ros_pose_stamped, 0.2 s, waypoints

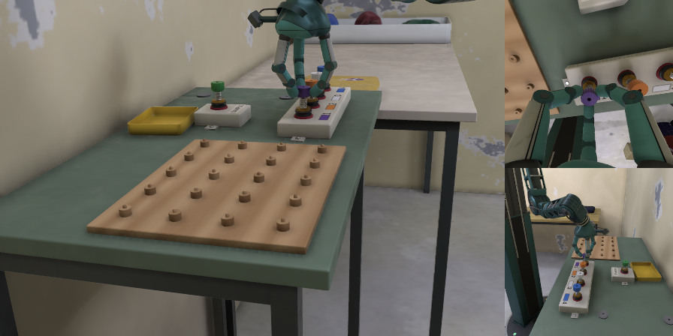R 421 -78 83, 0 0 -100, -37 -93 0, 25, tips 0 -20 152, 18 10 152, -18 11 152. Base. Camera -71 785 292, 54 -77 -34, -82 -57 -4
pose: {position: {x: 0.4207, y: -0.0776, z: 0.0833}, orientation: {x: -0.983, y: 0.186, z: -0.002, w: 0.001}}
gripper: {position: 0.0248}
thumb: {thumb_x: 0.0000, thumb_y: -0.0202, thumb_z: 0.1522}
index: {index_x: 0.0180, index_y: 0.0104, index_z: 0.1522}
middle: {middle_x: -0.0183, middle_y: 0.0106, middle_z: 0.1523}
base: {forward: 0.0000, left: 0.0000, turn_left: 0.000}

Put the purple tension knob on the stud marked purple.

pose: {position: {x: 0.4206, y: -0.0776, z: 0.0832}, orientation: {x: -0.965, y: 0.263, z: 0.003, w: 0.001}}
gripper: {position: 0.0080}
thumb: {thumb_x: 0.0000, thumb_y: -0.0202, thumb_z: 0.1532}
index: {index_x: 0.0170, index_y: 0.0104, index_z: 0.1522}
middle: {middle_x: -0.0173, middle_y: 0.0106, middle_z: 0.1523}
base: {forward: -0.0001, left: 0.0000, turn_left: 0.000}
